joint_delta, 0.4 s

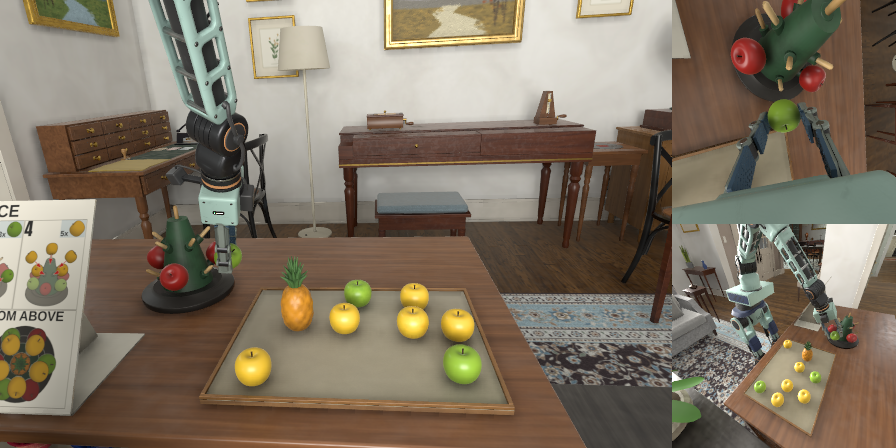R joints 30 50 25 102 7 11 54, 632 -36 111, 41 23 -88, 88 14 45, 49. Torso joints 423. Base. Camera -77 -361 417, 93 14 -33, 14 -99 -5

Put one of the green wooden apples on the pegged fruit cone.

R516522528489517507502494
